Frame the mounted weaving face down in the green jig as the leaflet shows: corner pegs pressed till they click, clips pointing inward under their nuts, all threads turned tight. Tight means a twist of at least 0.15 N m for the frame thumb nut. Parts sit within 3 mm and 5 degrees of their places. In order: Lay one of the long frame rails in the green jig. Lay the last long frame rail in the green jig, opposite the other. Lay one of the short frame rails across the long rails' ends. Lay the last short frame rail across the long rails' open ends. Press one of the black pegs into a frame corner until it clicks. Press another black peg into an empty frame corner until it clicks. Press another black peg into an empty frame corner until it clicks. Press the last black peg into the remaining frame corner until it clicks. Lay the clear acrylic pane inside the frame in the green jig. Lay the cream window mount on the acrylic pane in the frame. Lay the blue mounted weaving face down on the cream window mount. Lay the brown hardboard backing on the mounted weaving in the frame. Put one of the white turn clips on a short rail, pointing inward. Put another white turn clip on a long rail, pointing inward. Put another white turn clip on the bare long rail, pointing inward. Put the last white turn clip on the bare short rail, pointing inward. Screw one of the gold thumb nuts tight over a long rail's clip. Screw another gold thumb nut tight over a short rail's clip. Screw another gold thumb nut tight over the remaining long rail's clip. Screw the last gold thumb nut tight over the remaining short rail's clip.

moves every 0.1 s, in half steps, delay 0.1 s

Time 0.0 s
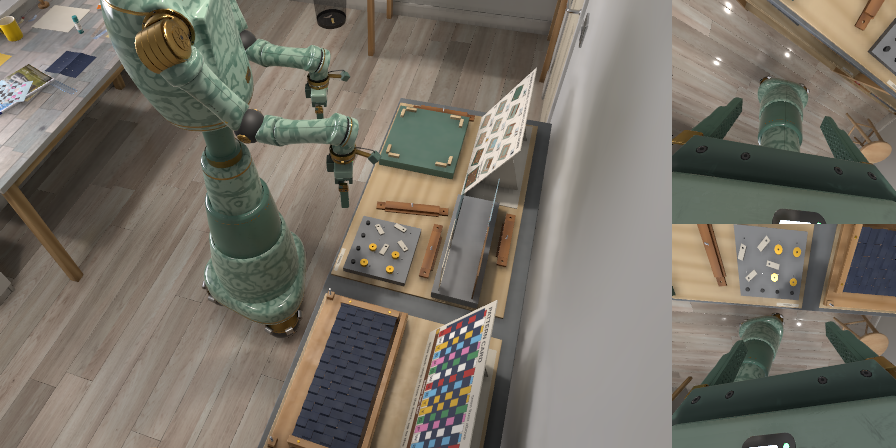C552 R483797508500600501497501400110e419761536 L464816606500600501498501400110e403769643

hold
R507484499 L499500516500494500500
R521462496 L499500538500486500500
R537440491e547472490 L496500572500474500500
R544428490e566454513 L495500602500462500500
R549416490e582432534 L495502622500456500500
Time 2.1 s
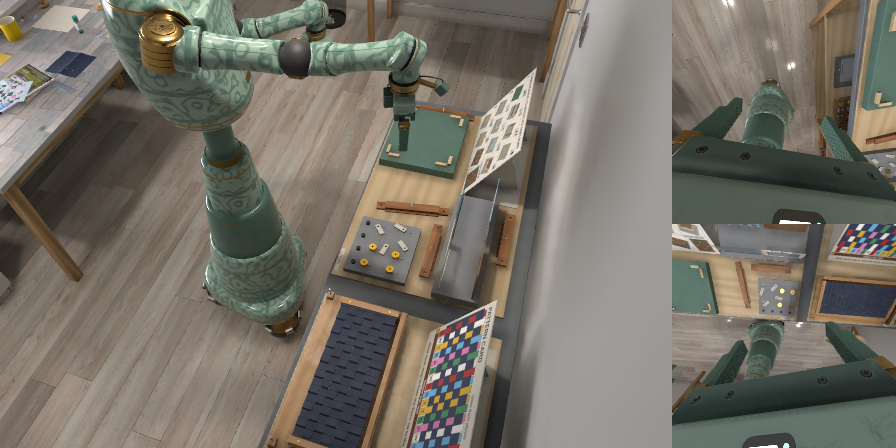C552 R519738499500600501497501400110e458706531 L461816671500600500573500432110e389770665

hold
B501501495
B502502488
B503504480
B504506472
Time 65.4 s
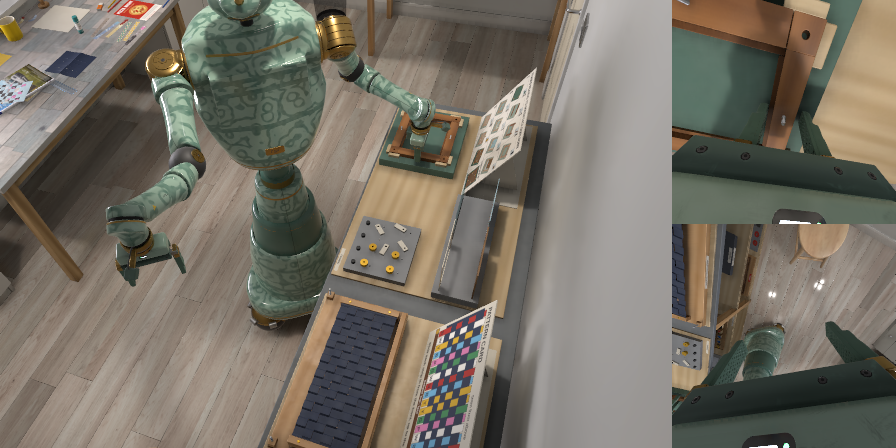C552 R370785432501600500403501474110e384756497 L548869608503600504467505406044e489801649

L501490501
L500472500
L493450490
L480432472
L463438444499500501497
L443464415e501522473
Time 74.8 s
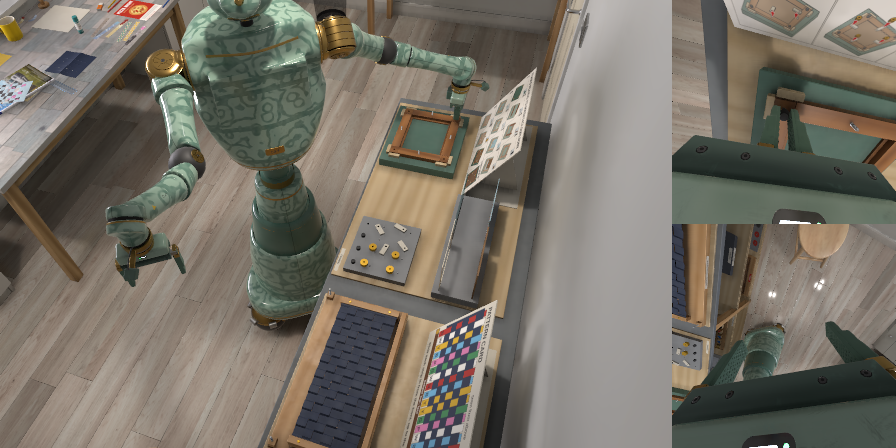C552 R370785432501600500403501474110e384756497 L587864651501600500467501406013e517788651

L500514500
L500516500
L500518500
L500518500
L499514499
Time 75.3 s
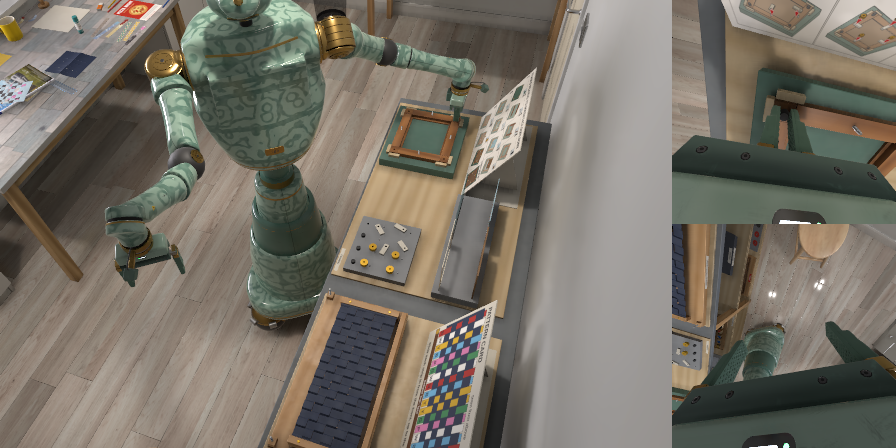C552 R370785432501600500403501474110e384756497 L587866651502600500467501406013e518788650

L497508500
L497504500
L497500500500498500500
L497498500
hold
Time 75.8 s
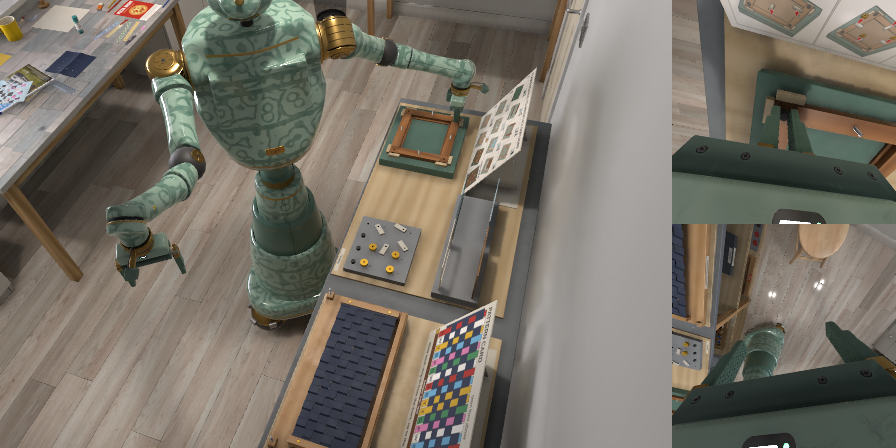C552 R370784432501600500403501474110e384756497 L587866651502600501468501405013e517788651

hold
hold
L500500500500500500520
hold
hold
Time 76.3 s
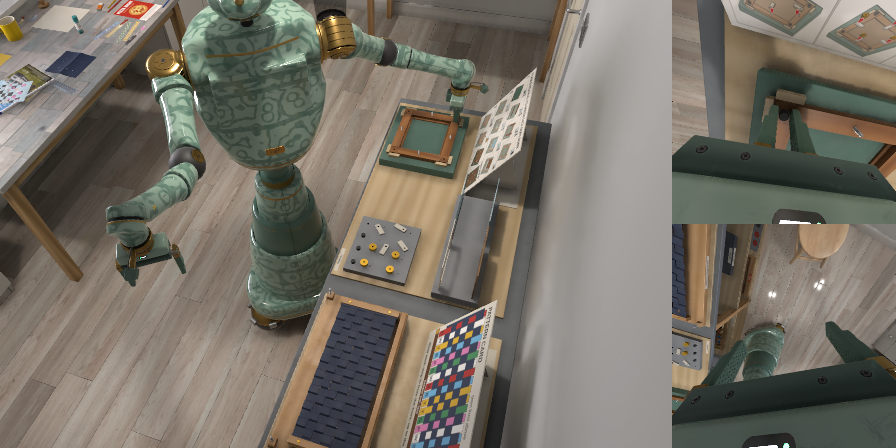C552 R370784432501600500403501474110e384756497 L587866651502600501468501405033e517788651

hold
L500490500
L500474500
L490460487
L469456460
L448464431
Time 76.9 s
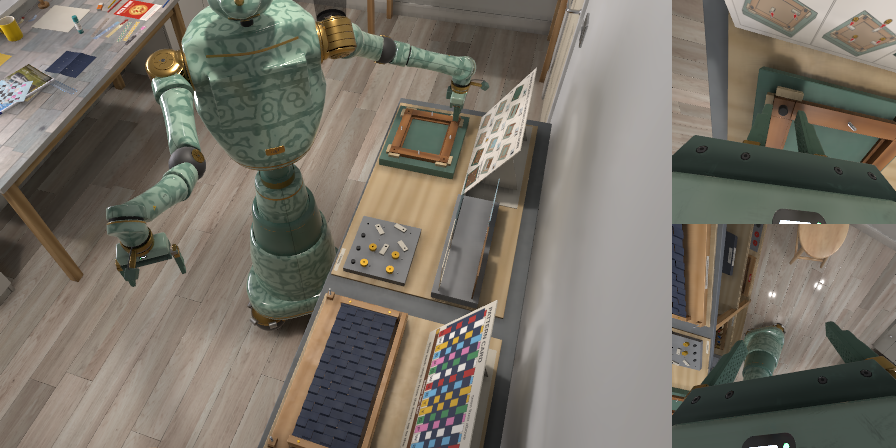C552 R370784432501600500403501474110e384756497 L586860648502600501468501405033e513787655

L433482411e452512514
L426494398e456520504
L425500394e465520499
L423500393e473518496
L425500394e480520489
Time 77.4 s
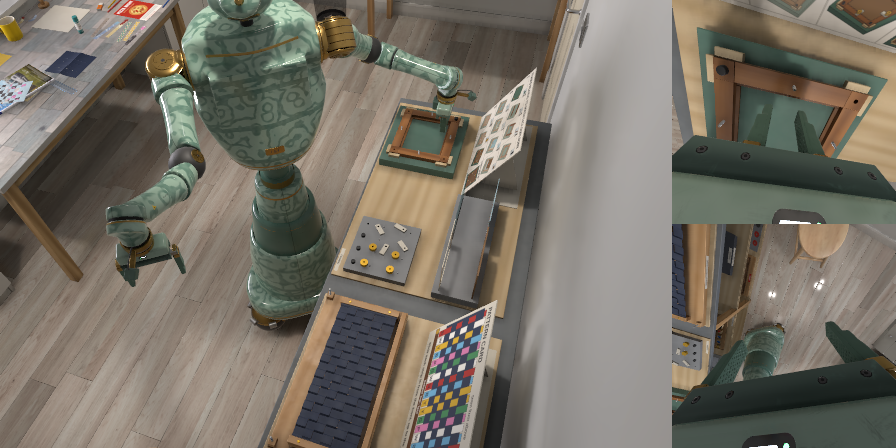C552 R370785432501600500403501474110e384756497 L568856624503600501468502405033e502790657

L423500396497500503500e486522483
L423500396e493524479
L422500394e497528472
L423500393e501532465
L425500394e504534456
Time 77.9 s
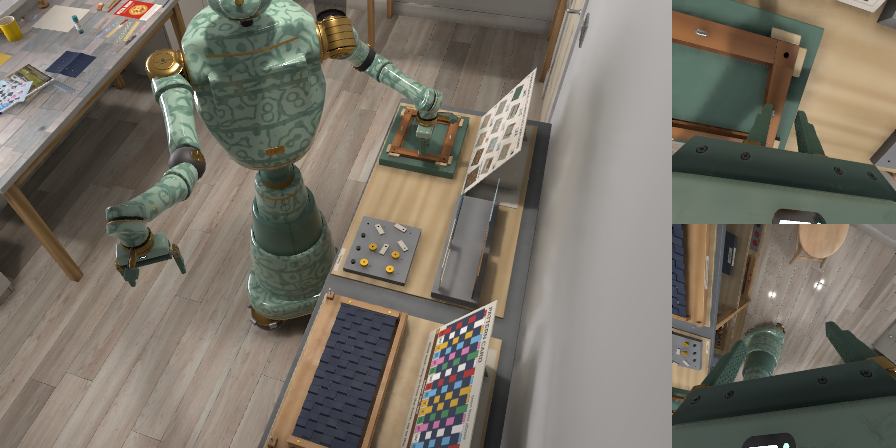C552 R370784432501600500403501474110e384756497 L548857597502600501468501405033e500797651

L425500394e506536449
L422498394500502503500e504540439
L423498396
L425498397
L425498397
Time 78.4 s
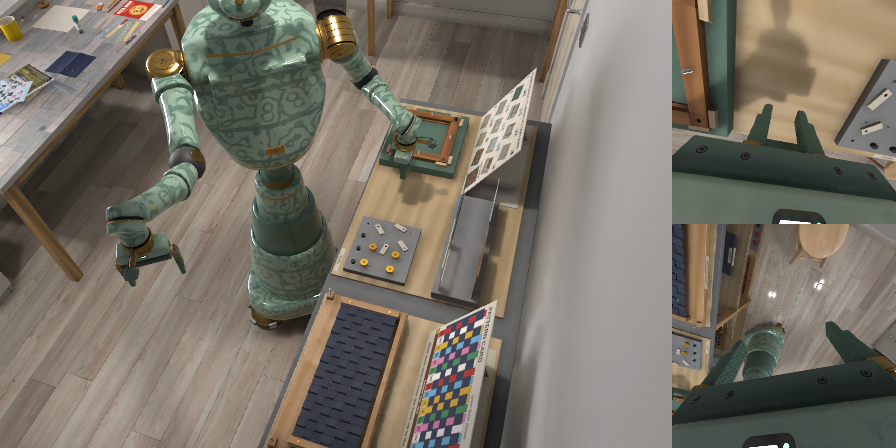C552 R370785432501600500403501474110e384756497 L528857569501600501467501405033e500808634

L423498396e476542411
L425498397e466538404
L423498396499500501500
L423498396
L426504398
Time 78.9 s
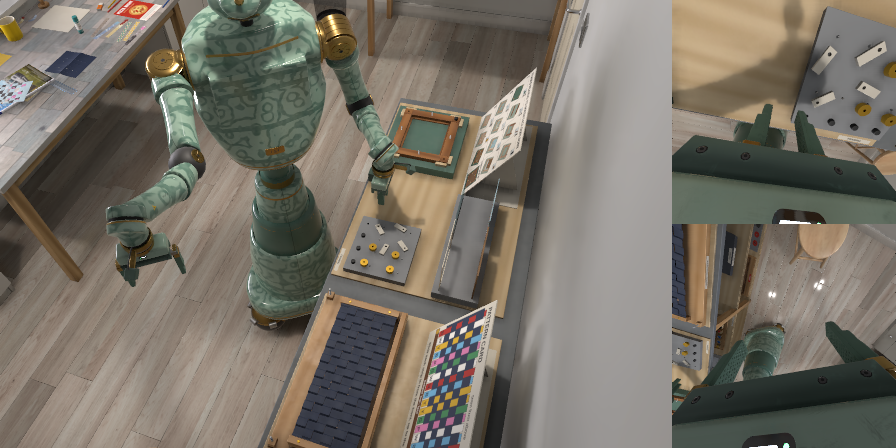C552 R370784432501600500403501474110e384756497 L508857542501600501468501405033e492816608

L432514410
L446524429
L470534462
L491532489
hold
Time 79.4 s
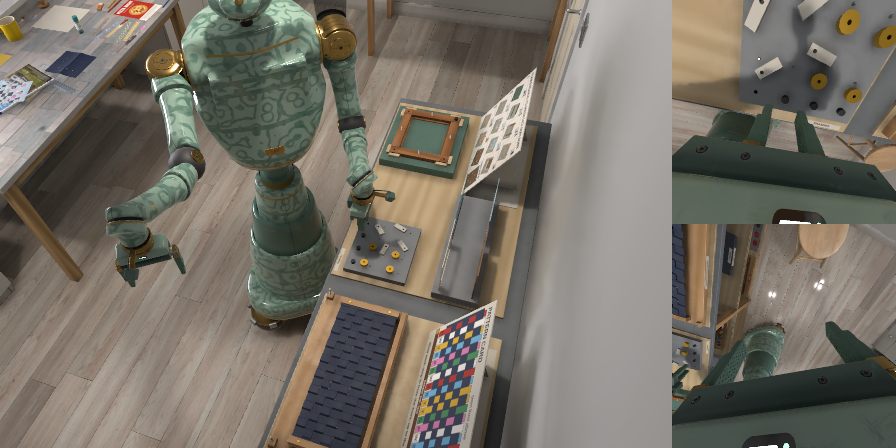C552 R370785431501600500403501474110e384756497 L495863524501600501468501405033e489817595

L503504503
hold
hold
hold
hold
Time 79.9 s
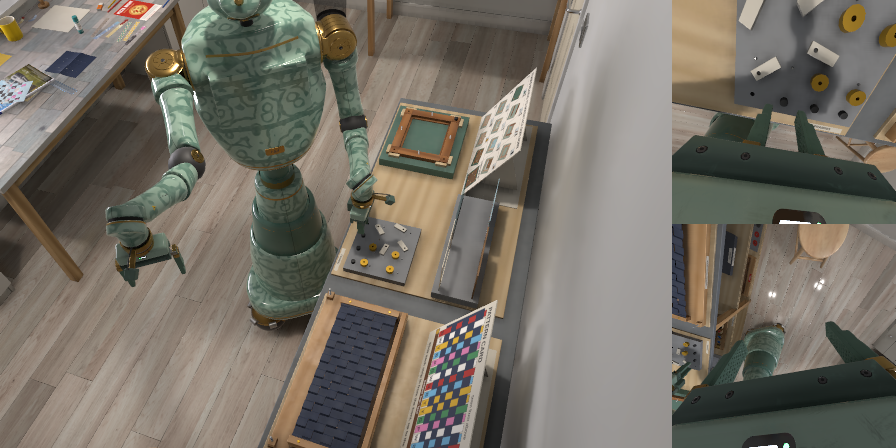C552 R370784432501600500403501474110e384756497 L495864524500600500468500405033e489817596

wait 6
L499508501
L499520501
L500536500499502499500
L500544500
L500540500
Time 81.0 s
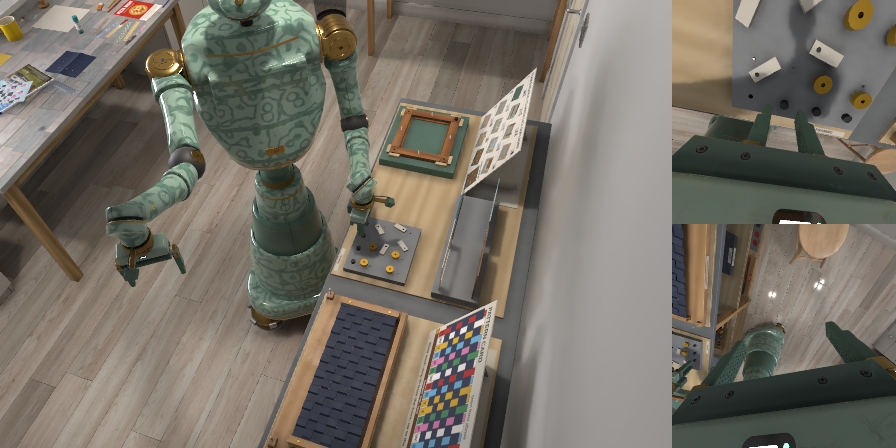C552 R370785432501600500403501474110e384756497 L495869524501600500467500406033e492817597

L499528501
L500512500
hold
hold
L499500501500500500475
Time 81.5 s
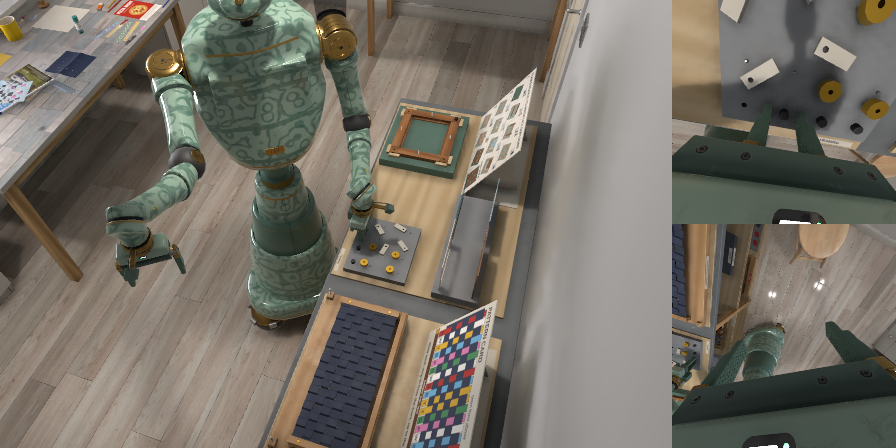C552 R370785432501600500403501474110e384756497 L495875524501600500467500406033e492816597

hold
hold
hold
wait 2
L501482501
L503462506e500500506
